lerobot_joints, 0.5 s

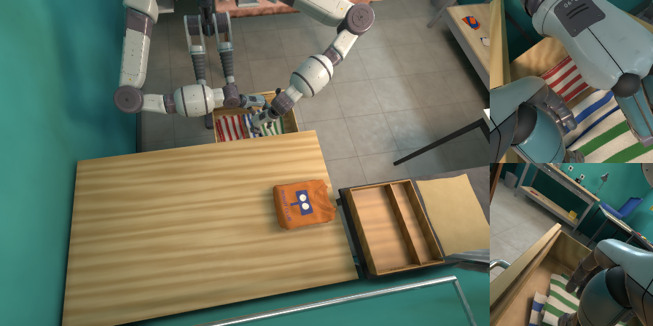R joints 86 25 -96 116 50 -36 6, 432 220 727, 0 23 -97, 0 97 23, 35, tips 21 30 154, 30 85 155, 6 85 155. L joints 105 61 -105 116 86 -50 -38, 543 223 729, 0 25 -97, 0 97 25, 34, tips 21 -31 153, 30 -85 154, 5 -85 154. Torso joints 416. Base. Camera 1108 -4 1814, -32 8 -94, 16 99 3
{"right_j1.pos": 85.9, "right_j2.pos": 25.3, "right_j3.pos": -96.0, "right_j4.pos": 115.8, "right_j5.pos": 49.6, "right_j6.pos": -35.5, "right_j7.pos": 5.9, "right_grip.pos": 29, "right_thumb_x.pos": 21.5, "right_thumb_y.pos": 30.4, "right_thumb_z.pos": 153.5, "right_index_x.pos": 29.7, "right_index_y.pos": 85.5, "right_index_z.pos": 155.0, "right_middle_x.pos": 5.8, "right_middle_y.pos": 85.4, "right_middle_z.pos": 154.5, "left_j1.pos": 104.5, "left_j2.pos": 61.2, "left_j3.pos": -104.8, "left_j4.pos": 115.9, "left_j5.pos": 85.5, "left_j6.pos": -50.0, "left_j7.pos": -38.2, "left_grip.pos": 29, "left_thumb_x.pos": 21.3, "left_thumb_y.pos": -30.6, "left_thumb_z.pos": 153.1, "left_index_x.pos": 29.8, "left_index_y.pos": -85.4, "left_index_z.pos": 154.4, "left_middle_x.pos": 5.5, "left_middle_y.pos": -85.4, "left_middle_z.pos": 154.4, "t1.pos": 416.4, "forward.pos": 0.0, "left.pos": 0.0, "turn_left.pos": 0.0}

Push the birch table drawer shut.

{"right_j1.pos": 93.0, "right_j2.pos": 22.4, "right_j3.pos": -94.2, "right_j4.pos": 119.7, "right_j5.pos": 55.2, "right_j6.pos": -48.2, "right_j7.pos": 10.1, "right_grip.pos": 25, "right_thumb_x.pos": 21.5, "right_thumb_y.pos": 32.8, "right_thumb_z.pos": 153.5, "right_index_x.pos": 29.7, "right_index_y.pos": 82.5, "right_index_z.pos": 154.5, "right_middle_x.pos": 5.8, "right_middle_y.pos": 83.4, "right_middle_z.pos": 154.5, "left_j1.pos": 105.2, "left_j2.pos": 67.3, "left_j3.pos": -99.7, "left_j4.pos": 118.3, "left_j5.pos": 97.8, "left_j6.pos": -49.7, "left_j7.pos": -47.7, "left_grip.pos": 29, "left_thumb_x.pos": 21.3, "left_thumb_y.pos": -30.6, "left_thumb_z.pos": 153.1, "left_index_x.pos": 29.3, "left_index_y.pos": -85.9, "left_index_z.pos": 154.8, "left_middle_x.pos": 5.4, "left_middle_y.pos": -85.8, "left_middle_z.pos": 153.9, "t1.pos": 416.3, "forward.pos": 0.0, "left.pos": 0.0, "turn_left.pos": 0.0}
